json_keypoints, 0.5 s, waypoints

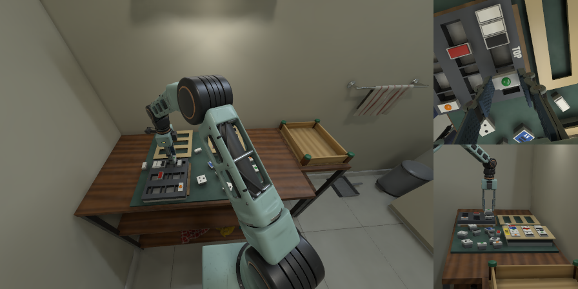R 526 327 120, 0 0 -100, 100 1 0, 43. Base. Camera 1 129 710, 71 -5 -70, -8 -100 0
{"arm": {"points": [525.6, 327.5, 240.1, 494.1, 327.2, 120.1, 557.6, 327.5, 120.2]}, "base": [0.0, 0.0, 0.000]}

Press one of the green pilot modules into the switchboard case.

{"arm": {"points": [524.7, 326.5, 218.9, 497.9, 326.1, 98.9, 551.6, 326.3, 98.9]}, "base": [-0.2, 0.3, 0.000]}
